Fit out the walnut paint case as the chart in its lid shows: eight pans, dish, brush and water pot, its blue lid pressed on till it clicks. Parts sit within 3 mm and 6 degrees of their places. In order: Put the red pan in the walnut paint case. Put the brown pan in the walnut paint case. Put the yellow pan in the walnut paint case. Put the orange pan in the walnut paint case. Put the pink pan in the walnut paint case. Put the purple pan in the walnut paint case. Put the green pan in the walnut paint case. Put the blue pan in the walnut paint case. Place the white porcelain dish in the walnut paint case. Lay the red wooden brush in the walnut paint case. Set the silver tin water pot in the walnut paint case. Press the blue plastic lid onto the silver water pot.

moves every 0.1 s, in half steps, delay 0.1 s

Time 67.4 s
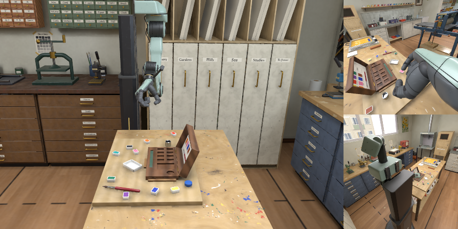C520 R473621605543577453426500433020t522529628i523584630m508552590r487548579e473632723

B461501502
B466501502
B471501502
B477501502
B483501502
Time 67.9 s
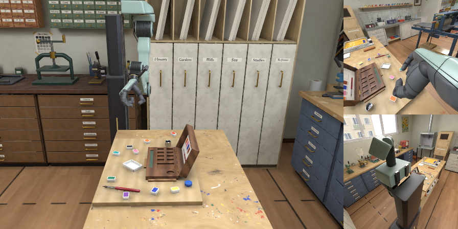C520 R453621604543577453426500433020t522529628i523584630m508552590r487548579e452632723

B489501502
hold
hold
hold
hold
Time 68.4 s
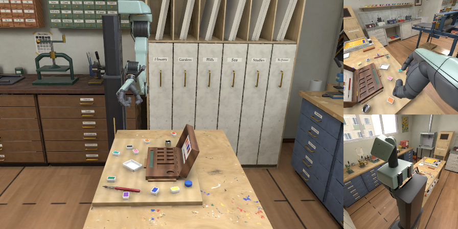C520 R451621604544577453427500432020t522529628i523584630m508552590r487548579e447632723

hold
hold
hold
hold
B499500500
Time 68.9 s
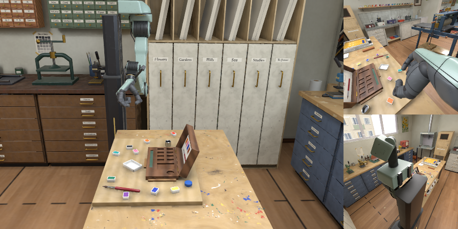C520 R450621604543577453426500432020t522529628i523584630m508552590r487548579e447632722

B493500500
B482500501
B474500504
B476500507
B487500507
